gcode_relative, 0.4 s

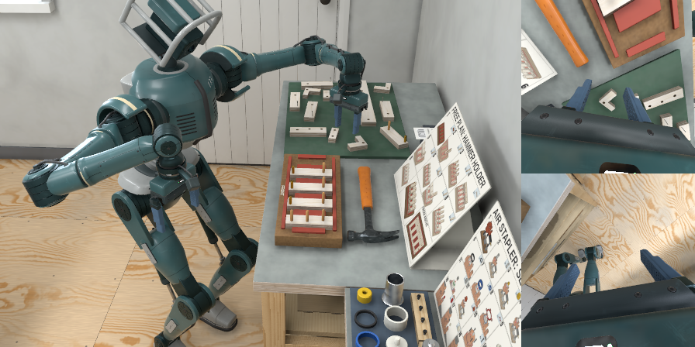R 344 -338 1042, 0 0 -100, 0 -100 0, 110. L 449 314 1008, 0 0 -100, -99 15 0, 58. Base. Camera 1162 -1087 1899, -50 66 -56, 81 59 -3

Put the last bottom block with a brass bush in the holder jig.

T2 G91 G1 X28.3 Y90.6 Z-0.2 A0.0 B0.1 C26.5 S57.8
